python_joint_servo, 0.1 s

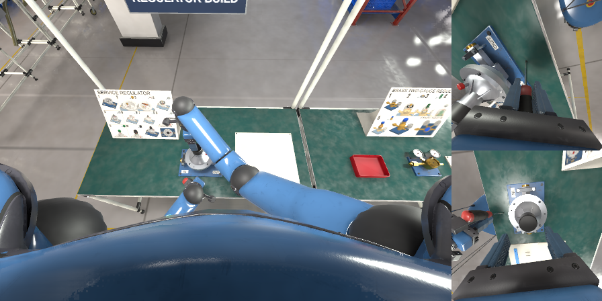R joints -42 34 75 0 -108 126, 481 151 263, 0 0 -100, 99 10 0, 72. L joints -31 -28 114 -22 -70 90, 324 158 104, 42 17 -89, -75 62 -24, 27. Torso joints 846. Base. Camera 90 -1 943, 45 1 -89, 2 -100 0
right.servo_j([-0.739, 0.590, 1.301, 0.002, -1.893, 2.207])
right.gripper.move(0.072)
left.servo_j([-0.548, -0.483, 1.981, -0.390, -1.230, 1.562])
left.gripper.move(0.027)
torso.move(0.846)
base.move(0.000, 0.000, 0.000)

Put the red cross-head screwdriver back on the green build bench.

right.servo_j([-0.738, 0.595, 1.293, 0.002, -1.891, 2.206])
left.servo_j([-0.351, -0.463, 1.934, -0.309, -1.253, 1.616])
left.gripper.move(0.000)
torso.move(0.845)
